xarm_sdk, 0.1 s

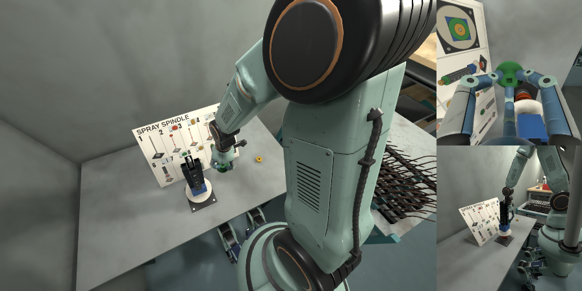R 321 34 110, 1 0 -100, -87 50 -1, 24, tips 0 -20 146, 18 10 146, -16 10 147. Base. Camera 42 181 729, 51 -23 -83, -41 -91 0
arm.set_servo_cartesian([321.1, 34.1, 110.3, -179.6, 0.0, -119.8])
arm.set_gripper_position(143)
arm.move_thumb(0.0, -20.4, 146.4)
arm.move_index(18.0, 10.2, 146.1)
arm.move_middle(-16.2, 9.6, 146.8)
base.move(0.0, 0.0, 0.0)

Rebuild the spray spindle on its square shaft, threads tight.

arm.set_servo_cartesian([324.4, 41.4, 171.3, -179.6, 0.0, -120.3])
arm.set_gripper_position(52)
arm.move_thumb(0.0, -9.4, 141.4)
arm.move_index(5.0, 3.2, 139.1)
arm.move_middle(-2.2, 0.6, 138.8)
base.move(-0.1, 0.2, 0.0)
